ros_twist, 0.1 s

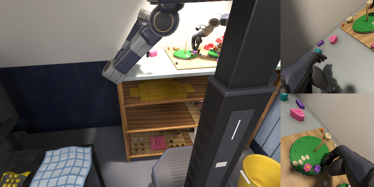R 554 -147 921, 1 0 -100, 95 30 1, 0, tips 15 39 125, 24 51 125, 6 51 125, -10 41 66, -21 39 60. L 405 234 975, 0 0 -100, -100 0 0, 96, tips 15 12 123, 21 -106 124, 4 -106 125, -13 -107 122, -28 -104 102. Base. Camera -532 367 1303, 83 -8 -55, -11 -99 -3

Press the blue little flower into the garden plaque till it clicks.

right_twist: {linear: {x: 0.000, y: -0.004, z: -0.026}, angular: {x: 0.00, y: 0.00, z: 0.00}}
right_gripper: {position: 0.000}
right_thumb: {thumb_x: 0.004, thumb_y: 0.040, thumb_z: -0.012}
right_index: {index_x: -0.007, index_y: -0.018, index_z: -0.005}
right_middle: {middle_x: -0.005, middle_y: -0.019, middle_z: -0.005}
right_ring: {ring_x: 0.000, ring_y: 0.000, ring_z: -0.010}
right_little: {little_x: 0.005, little_y: -0.004, little_z: -0.011}
left_twist: {linear: {x: 0.000, y: 0.000, z: 0.000}, angular: {x: 0.00, y: 0.00, z: 0.00}}
left_gripper: {position: 0.096}
left_thumb: {thumb_x: 0.000, thumb_y: 0.000, thumb_z: 0.000}
left_index: {index_x: 0.000, index_y: 0.000, index_z: 0.000}
left_middle: {middle_x: 0.000, middle_y: 0.000, middle_z: 0.000}
left_ring: {ring_x: 0.000, ring_y: 0.000, ring_z: 0.000}
left_little: {little_x: 0.000, little_y: 0.000, little_z: 0.000}
cmd_vel: {linear: {x: 0.000, y: 0.000}, angular: {z: 0.00}}
